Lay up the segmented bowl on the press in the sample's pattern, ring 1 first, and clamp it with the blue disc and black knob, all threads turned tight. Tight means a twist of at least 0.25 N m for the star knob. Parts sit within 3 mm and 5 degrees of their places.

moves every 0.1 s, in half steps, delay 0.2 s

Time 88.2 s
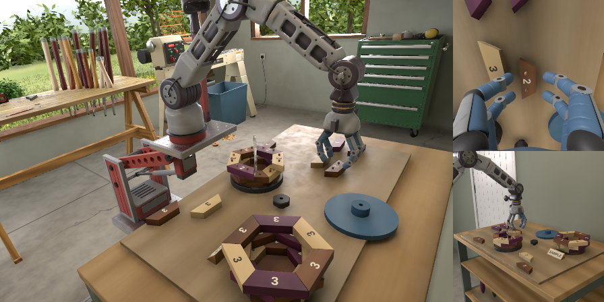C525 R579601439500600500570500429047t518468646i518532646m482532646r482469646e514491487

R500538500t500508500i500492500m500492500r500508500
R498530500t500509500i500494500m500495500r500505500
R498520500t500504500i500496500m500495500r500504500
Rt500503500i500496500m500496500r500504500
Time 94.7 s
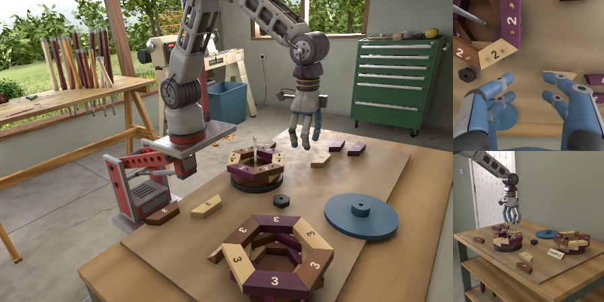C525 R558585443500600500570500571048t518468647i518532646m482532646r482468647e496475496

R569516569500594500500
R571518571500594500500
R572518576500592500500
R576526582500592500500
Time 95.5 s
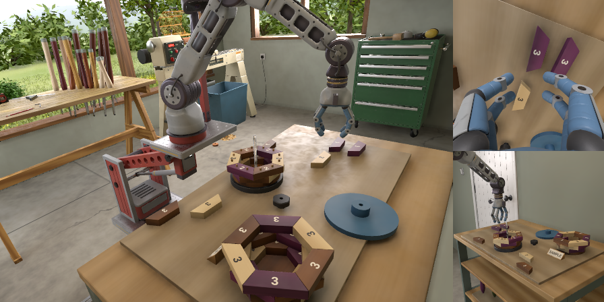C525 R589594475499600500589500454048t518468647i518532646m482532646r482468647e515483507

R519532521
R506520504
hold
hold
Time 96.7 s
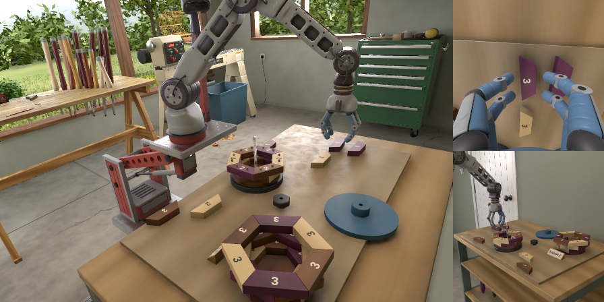C525 R594603481500600500581500442044t518471647i518531646m482530646r482470647e522488508

R500520500t500505500i500496500m500495500r500505500
Rt500503499r500504499
Rt500506498i500490498m500490498r500509498
Rt500510496i500484495m500484495r500515495
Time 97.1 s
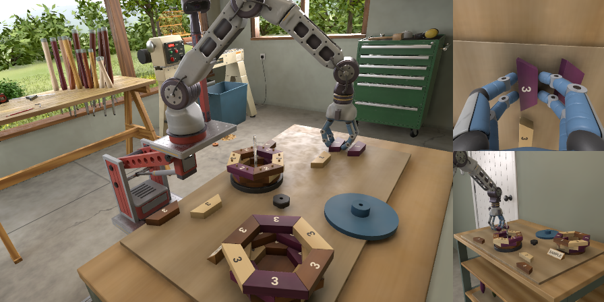C525 R594609481499600500581501442031t518477647i518524646m482523646r482476647e524490507

Rt500512496i500482494m500482493r500518494
R500498500
R500484500i500484495m500484494
R494468498500502500500i500485495
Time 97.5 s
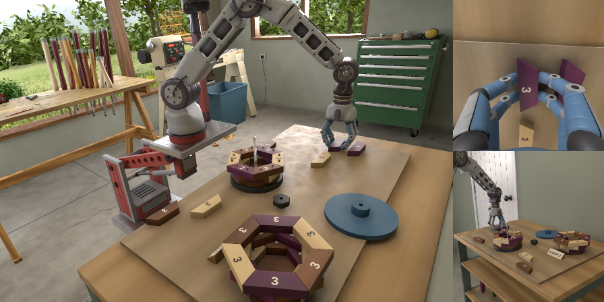C525 R594609481500600500581500442027t518478646i518521646m482521646r482478646e524490507

R470454491500510500500
R443446483500522500500
R413444474500534500500
R395446469500546500500
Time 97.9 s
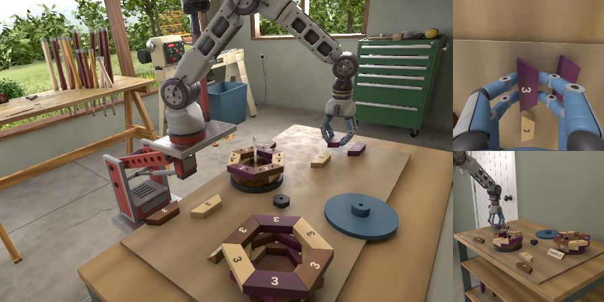C525 R590602480500600500578500438027t518478646i518521646m482521646r482478646e517484508

R383448466500554500500
R381452466500560502500
R379458466500564502500
R380462464500564502500
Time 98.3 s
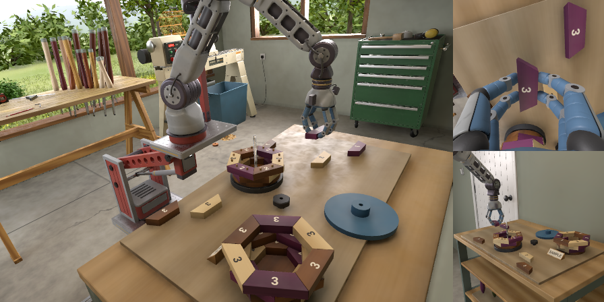C525 R568591474501600500553500415027t518478646i518521646m482521646r482478646e499472509

R378466462500562502500
R380472462500558502500
R388480463500548502500
R400490463500538502500t500510497m500485495r500516495
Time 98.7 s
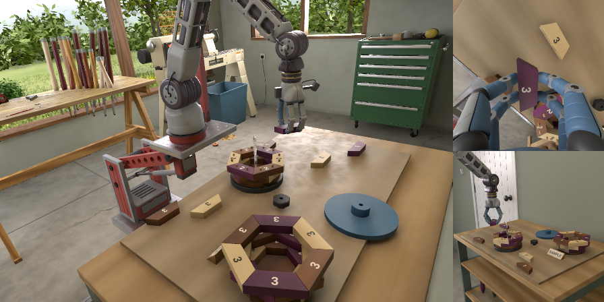C525 R543584466501600501510500401027t518478646i518521646m482521646r482478646e481464512

R422506466500526502500
R443518471500516502500
R469524478500508502500
R487522487
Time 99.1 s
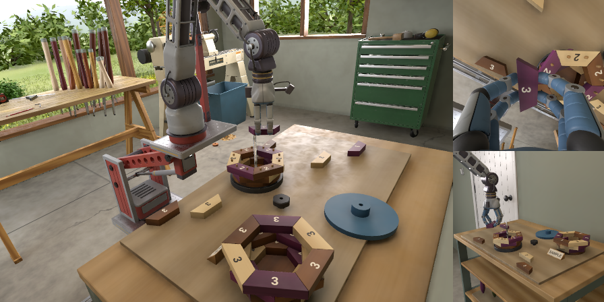C525 R524583459501600501485501401027t518478646i518521646m482521646r482478646e473462512

R496514494i500486495m500486495
hold
hold
hold
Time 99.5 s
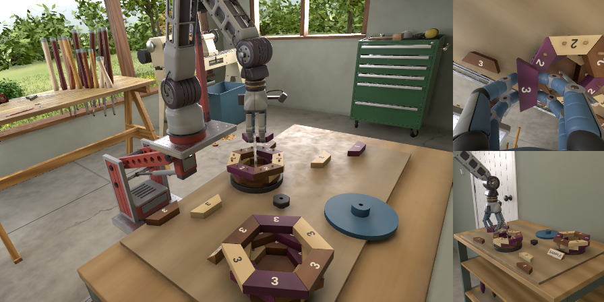C525 R521586457500600501483501401027t518478646i518521646m482521646r482478646e474463510

hold
R500508492498498500500
R501514484
R501518486498498500500
R500514494
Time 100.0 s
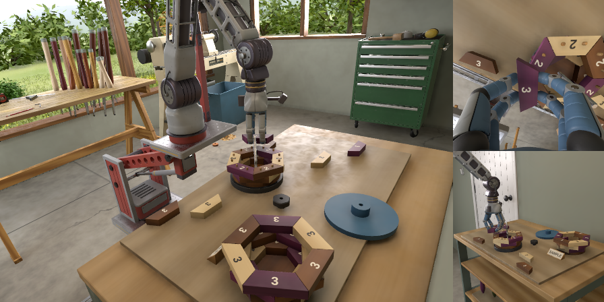C525 R521588455500600500484500401027t518478646i518521646m482521646r482478646e475463509

R500514500
R500512500
R500508500
hold
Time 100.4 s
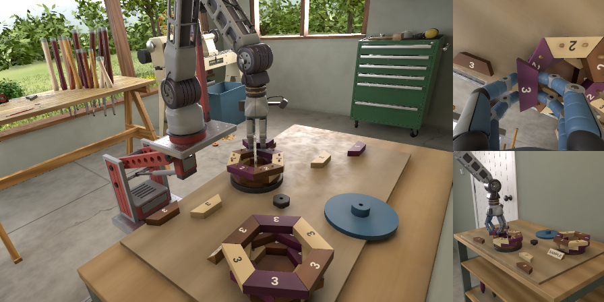C525 R521591454500600499484499401027t518478646i518521646m482521646r482478646e476464507

hold
Rt500507498i500490497m500489497r500512497
R500498500t500502499i500496499m500496499r500504499
Rt500499500i500501500m500501500r500499500
hold
Ri500501500
R500498500t500499500m500501500r500499500
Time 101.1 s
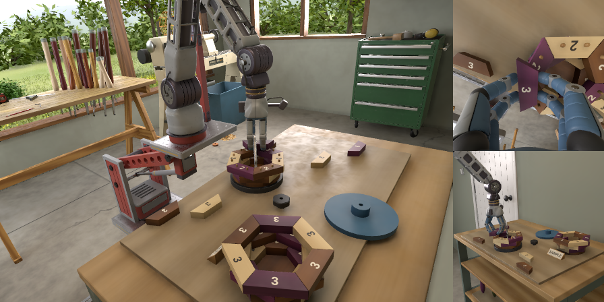C525 R521591454500600499484499401030t518476646i518523646m482522646r482476647e476464507

R500488500t500497500i500503500m500503500r500497500
R500476504500498500500t500492500i500507500m500508500r500493500
R505470520500488500500i500508500m500508500r500493500
R510470541500476500500m500506500
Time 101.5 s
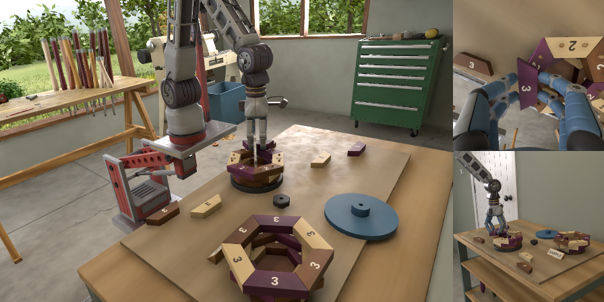C525 R521589455500600499485499401037t518473646i518526646m482526646r482473647e475464508

R515476561502456500500
R519488573502438500500
R522504577502424500500
R526516575502418500500
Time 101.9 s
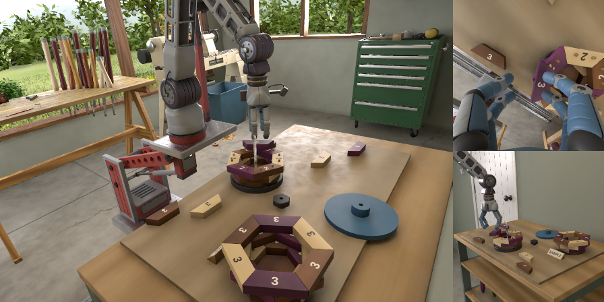C525 R524584466500600500514500401047t518468646i518532646m482531647r482468647e472461516

R529532569502416500500
R529546565502418498500
R525556555502430498500
R522560543502448500500
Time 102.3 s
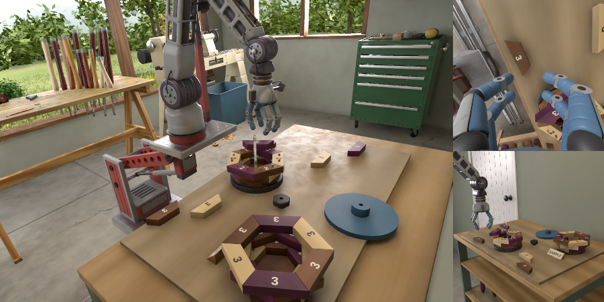C525 R530590481500600500567500426047t518468646i518532646m482532647r482468647e475461519

R515550527500470500500
R507536514
R502518506
hold
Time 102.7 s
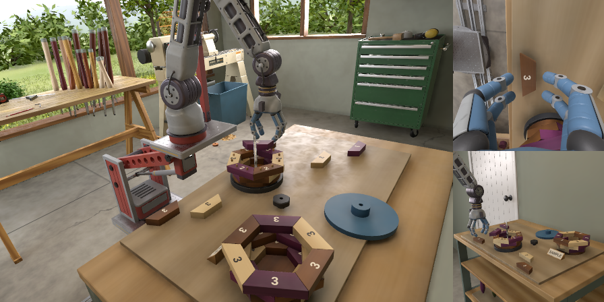C525 R533600487500600500584500445047t518468646i518532646m482532647r482468647e483464516

hold
hold
hold
R502516498t500503500i500497500m500497500r500504500
R502532498502502500500t500506500i500493500m500493500r500507500
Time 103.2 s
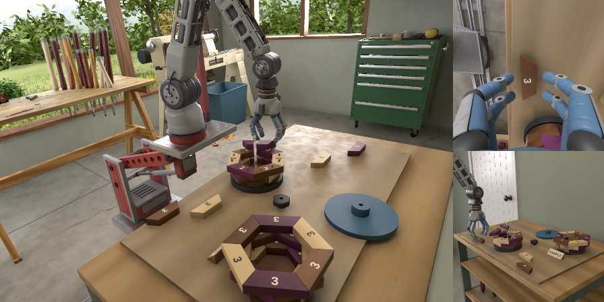C525 R533601487500600500584500445047t518468646i518532646m482532647r482468647e483464516

R502540498t500509500i500490500m500490500r500510500
R500532500t500504500i500496500m500495500r500505500
R500520500t500504500i500496500m500496500r500505500
Ri500496499m500495499r500505499
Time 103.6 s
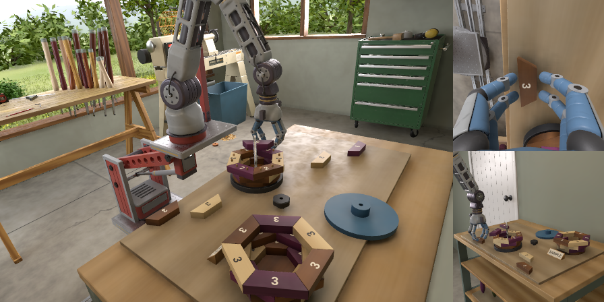C525 R534608487500600501583501444032t518476646i518524646m482524647r482476647e489467513

Rt500507498i500489497m500488496r500512496
Rt500511496i500483494m500482494r500518494
Rt500512496r500518494
R500498500
R500480500
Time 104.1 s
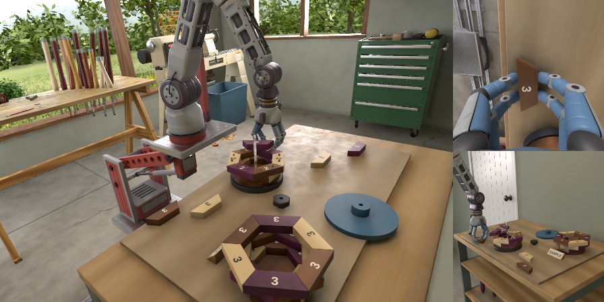C525 R534609487500600501583500444027t518478646i518521646m482521646r482479646e490467512

R500458494t500510497i500484495
R499428476500502498500
R496408452500504500500
R482402425500506500500
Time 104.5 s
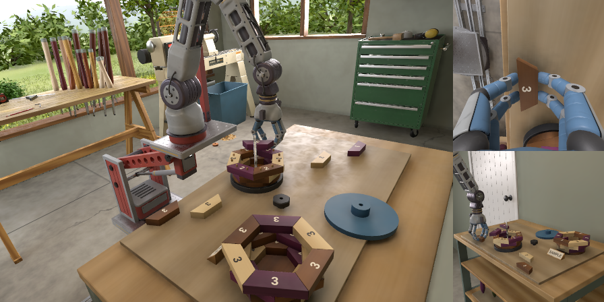C525 R534603486500600501583500444027t518478646i518521646m482521646r482479646e484464515

R467414404500506500500
R443430395500508500500
R425448394500508502500i500486496m500484495r500516495
R410468404498506502500
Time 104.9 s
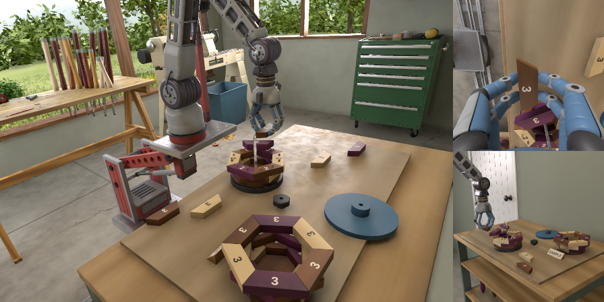C525 R528584470501600501581500441027t518478646i518521646m482521646r482479646e472461516

R408486420498506500500
R416508446
R434526467500502502500t500509497i500486495m500485495r500515495
R461534486m500486495r500514495
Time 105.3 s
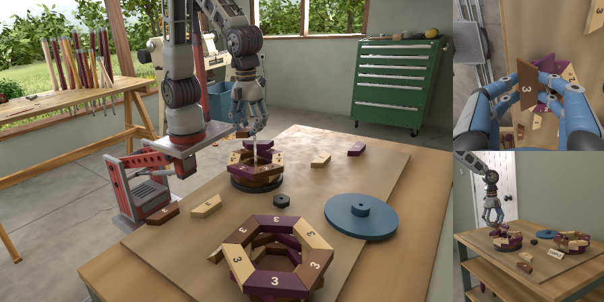C525 R510578452501600501577499437027t518479646i518521646m482522646r482479646e466461514

R484530495t500508497
R496518500
hold
Rt500510497i500486495m500485495r500516495
